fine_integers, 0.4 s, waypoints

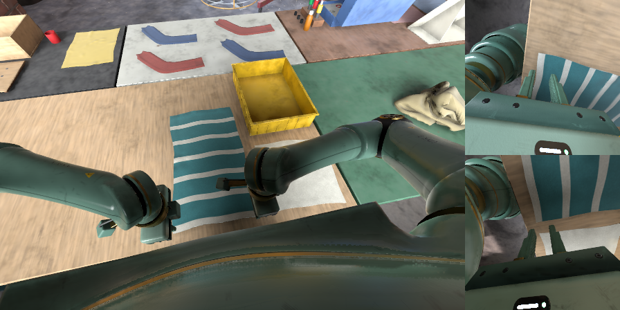R 231 -102 901, -1 0 -100, 100 0 -1, 27. L 228 129 902, 0 0 -100, 100 -1 0, 29. Base. Camera 119 -13 1390, 48 -10 -87, -20 -98 0
23122,-10209,90147,-22161,-22173,106,2695,22807,12897,90157,-22327,-22062,18,2912,0,0,0

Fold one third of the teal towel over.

22862,-9680,81355,-22359,-21985,-1,2695,23026,13577,81457,-22403,-21956,20,2912,-1,-5,2
